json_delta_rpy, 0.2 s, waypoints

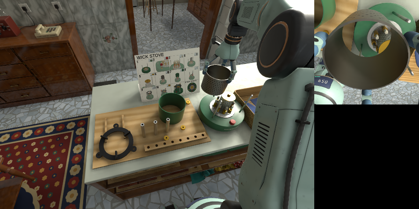R 519 -208 1123, -1 1 -100, -29 -96 0, 115, tips 0 -66 147, 56 32 147, -56 33 147. Base. Head -12 50. Camera 47 194 1534, 63 -13 -77, -21 -98 0

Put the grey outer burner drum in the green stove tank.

{"arm": {"position": {"x": -19.0, "y": -41.0, "z": -1.0}, "rotation": {"roll": -0.5, "pitch": 0.1, "yaw": -2.0}, "grip": 0.70, "thumb": {"thumb_x": 0.0, "thumb_y": 11.5, "thumb_z": 0.8}, "index": {"index_x": -15.8, "index_y": -8.6, "index_z": 1.0}, "middle": {"middle_x": 16.0, "middle_y": -11.0, "middle_z": 1.0}}}
